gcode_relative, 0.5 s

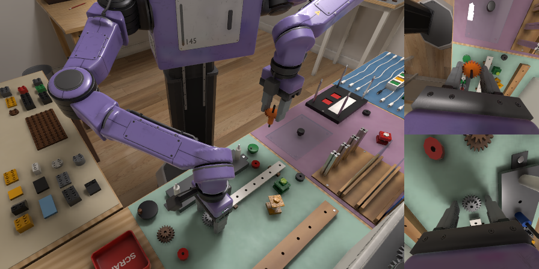R 555 -143 815, 0 0 -100, -95 -30 0, 60. L 386 97 965, 0 0 -100, 95 33 0, 42. Base. Camera 829 -254 1404, -67 22 -71, 31 95 0

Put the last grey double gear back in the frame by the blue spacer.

T1 G91 G1 X0.3 Y0.0 Z-0.3 A0.0 B0.0 C0.0 S32.4
T2 G91 G1 X0.0 Y0.0 Z0.0 A0.0 B0.0 C0.0 S32.4
